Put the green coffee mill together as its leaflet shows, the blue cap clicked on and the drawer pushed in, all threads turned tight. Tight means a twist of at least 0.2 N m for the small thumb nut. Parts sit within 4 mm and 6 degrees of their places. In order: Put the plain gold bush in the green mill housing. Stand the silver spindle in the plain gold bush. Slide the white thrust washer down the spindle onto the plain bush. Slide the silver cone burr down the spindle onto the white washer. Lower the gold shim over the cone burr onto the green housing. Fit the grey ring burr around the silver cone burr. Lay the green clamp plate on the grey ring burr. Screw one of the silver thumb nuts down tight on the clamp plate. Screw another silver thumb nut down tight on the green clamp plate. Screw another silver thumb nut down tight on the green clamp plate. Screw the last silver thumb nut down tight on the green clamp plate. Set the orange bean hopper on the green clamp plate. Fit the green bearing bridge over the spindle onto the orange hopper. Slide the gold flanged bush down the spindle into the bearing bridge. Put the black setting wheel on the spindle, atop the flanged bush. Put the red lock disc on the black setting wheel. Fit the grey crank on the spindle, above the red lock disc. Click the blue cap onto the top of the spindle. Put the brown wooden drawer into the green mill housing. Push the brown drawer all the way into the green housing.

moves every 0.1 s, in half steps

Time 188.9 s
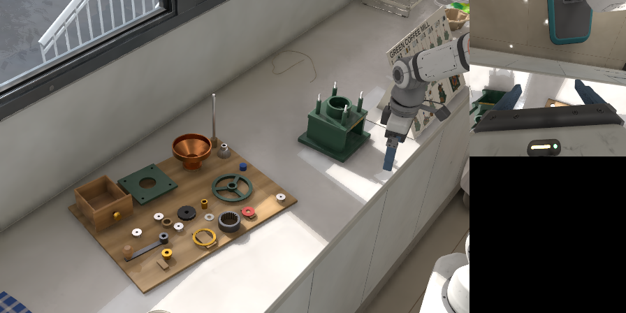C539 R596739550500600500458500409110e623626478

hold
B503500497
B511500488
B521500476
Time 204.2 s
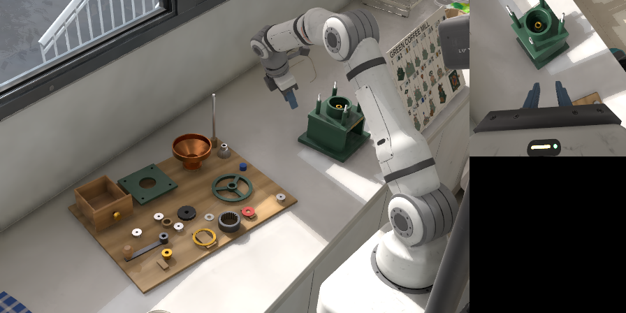C539 R538759630536592516540500408032e558659551

R396514478508462484500
R393514484509462487500
R392512490509460487500
R389512495511460488500
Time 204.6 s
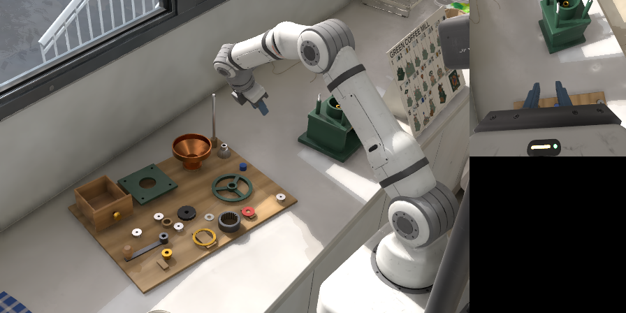C539 R516762627539586532564500423032e545664546

R388512501513462489500
R389514504515462490500
R392518506515460490500
R403528512515460490500
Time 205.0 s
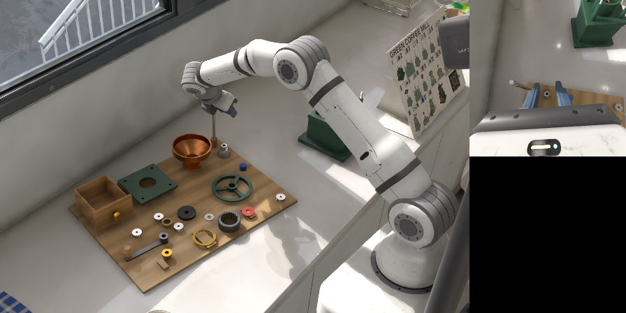C539 R492765627534579551583500444032e533673543

R424542519513466493500
R454558527508480498500
R480560528
R498546524
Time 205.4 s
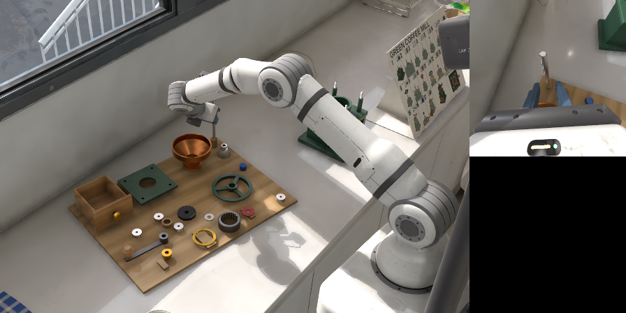C539 R481775632528574561591499458032e526685544

R504526514
R505512507
R503508504
hold
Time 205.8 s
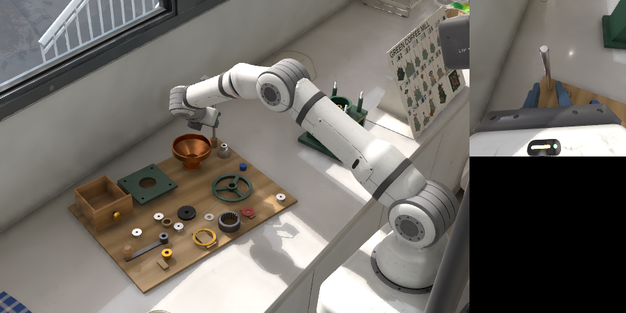C539 R482780634528574561591500458032e526688546

R502500501
hold
hold
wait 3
R503508504
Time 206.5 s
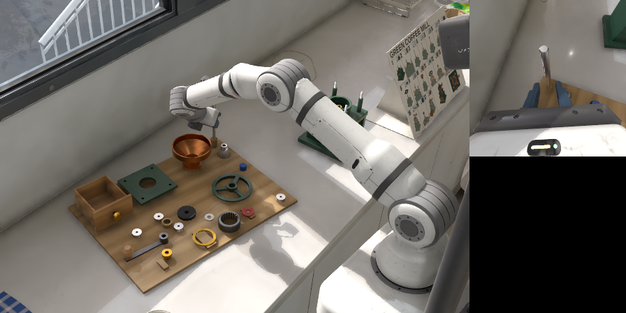C539 R482780634528574561591500458032e526688546

R506518510
R511530517
R514536521
R511530517
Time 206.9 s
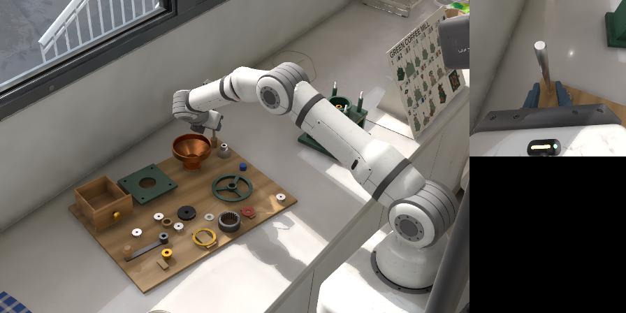C539 R484785637528574561591500458032e526692549

R507520513
R505510507
R503506504
R502502501
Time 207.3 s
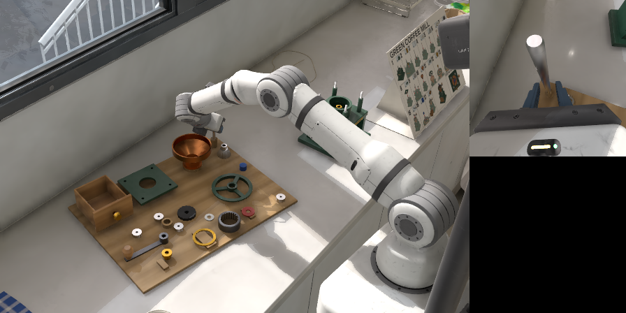C539 R485788639528574561591500458032e526695550

hold
R501498498500500500468
hold
R500500500
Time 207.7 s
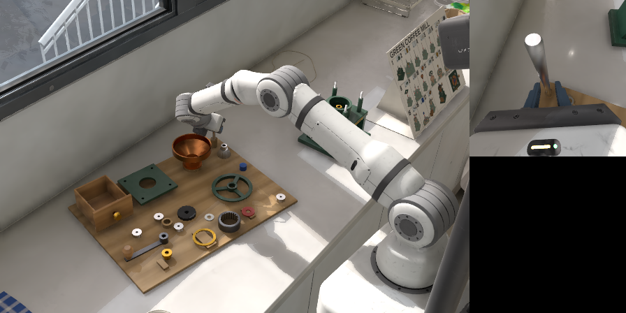C539 R485788639528574561591500458025e526694550

hold
hold
hold
hold
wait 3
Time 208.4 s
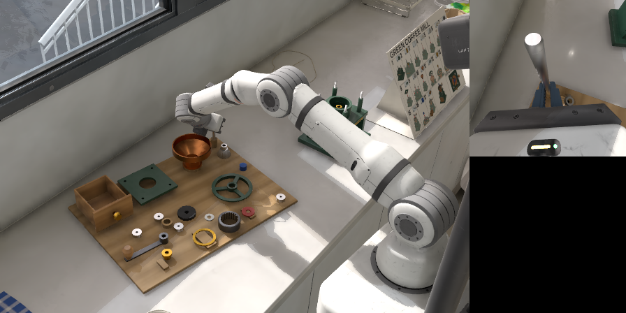C539 R485788639528574561591500458009e526695550

R500486500
R500470500
R501442498
R505420498500502500500
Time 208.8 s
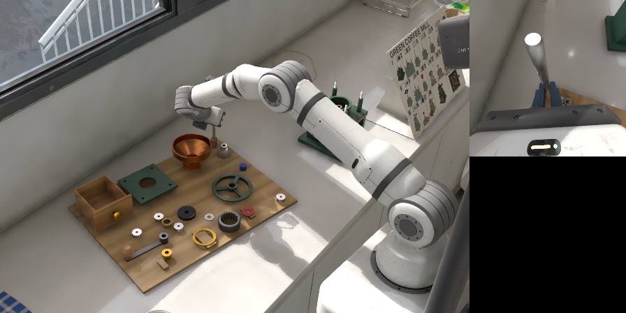C539 R485780639528574561591500458009e527691549

R530410500500506500500
R560414503500512500500
R587430503500518500500
R603444503500522500500
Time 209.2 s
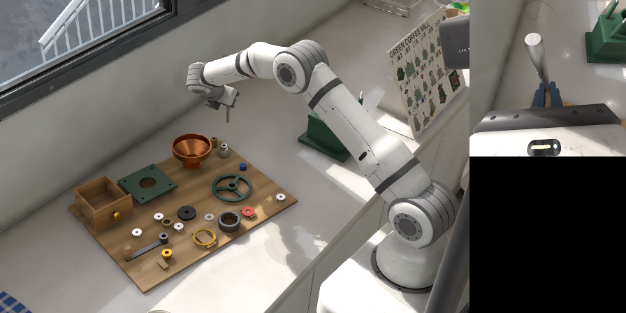C539 R498764640534574558586500449009e534677547

R610454502500524500500
R612456503500524500500
R612456503501524498500
R612456503499524497500
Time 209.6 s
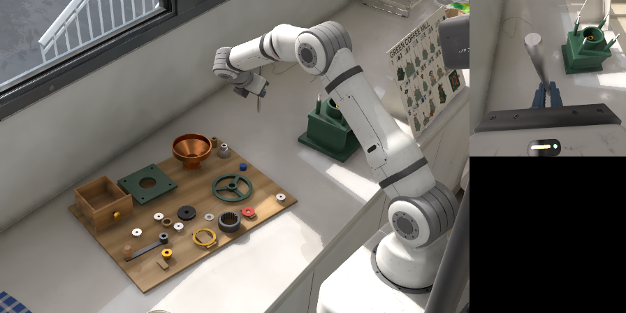C539 R522755640543574552577500436009e545665547

R610456502498524499500
R610456502500524500500
R612460503500528500500
R613468506500530500500
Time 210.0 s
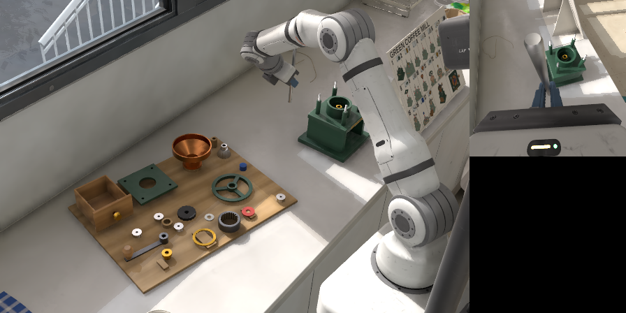C539 R545747641551575542563500422009e556657547

R614486511501522498500
R611504516501510498500
R598520516
R577528516
